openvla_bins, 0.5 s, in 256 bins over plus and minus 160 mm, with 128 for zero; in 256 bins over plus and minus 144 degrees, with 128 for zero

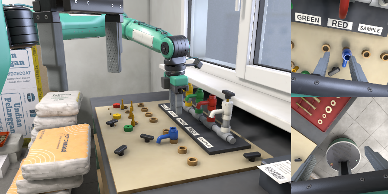R -73 -34 330, 1 96 28, -41 26 -87, 110. L 105 39 853, 6 95 29, 25 27 -93, 44. Base. Camera 403, -2 -96 -28

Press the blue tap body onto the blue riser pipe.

128 128 128 128 128 128 255 120 156 113 128 127 128 102 128 128 128
